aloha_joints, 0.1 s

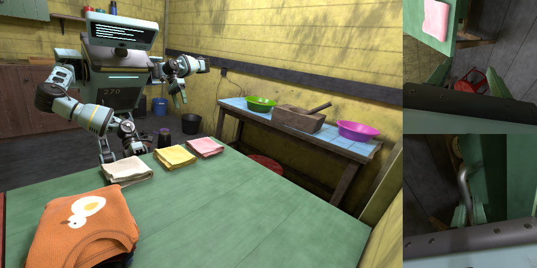R joints 116 27 -107 85 27 -54 0, 714 -144 692, 77 0 -64, 64 0 77, 12. L joints 144 44 -96 126 70 -82 -7, 533 163 910, 58 -1 -82, -82 0 -58, 68. Torso joints 271. Base. Camera 1351 -446 1203, -66 63 -41, 65 75 12
[2.508, 0.771, -1.681, 2.193, 1.214, -1.436, -0.119, 0.62, 2.016, 0.466, -1.869, 1.478, 0.468, -0.946, -0.001, 0.11, 0.271, 0.000, 0.000, 0.000]

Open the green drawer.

[2.509, 0.771, -1.681, 2.193, 1.214, -1.437, -0.119, 0.62, 2.013, 0.474, -1.864, 1.494, 0.462, -0.956, 0.017, 0.00, 0.271, 0.000, 0.000, 0.000]
